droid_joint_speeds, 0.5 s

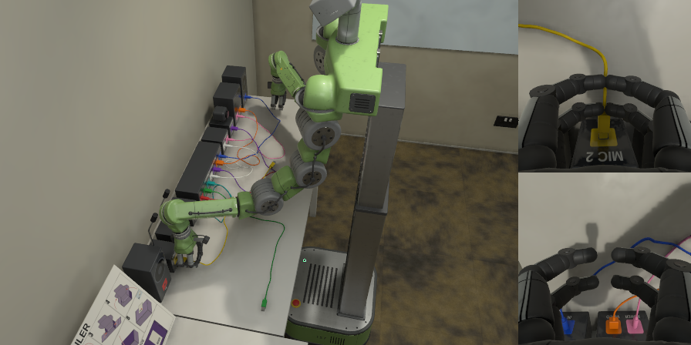R joints 50 -5 43 68 131 133 -9, 356 -521 925, 0 0 -100, -1 100 0, 14, tips 19 -15 131, 18 15 131, -18 15 131, -18 -15 131. L joints 25 9 32 57 127 130 18, 473 404 890, -14 5 -99, -1 100 5, 0, tips 18 6 132, 18 -6 132, -18 -8 131, -18 8 131. Torso joints 821. Base. Camera -31 1261 2249, 20 -69 -70, -97 -24 -4

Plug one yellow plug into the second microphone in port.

[-0.01, 0.01, -0.01, -0.01, 0.00, -0.01, 0.01, 0.88, 0.000, 0.000, 0.000, 0.000, 0.000, 0.000, 0.000, 0.000, 0.000, 0.000, 0.000, 0.000, -0.03, 0.13, -0.08, -0.09, 0.04, -0.06, 0.07, 1.00, 0.000, -0.004, -0.002, 0.000, 0.006, -0.004, 0.000, 0.006, -0.004, 0.000, -0.006, -0.004, 0.000, -0.001, 0.000, 0.002]
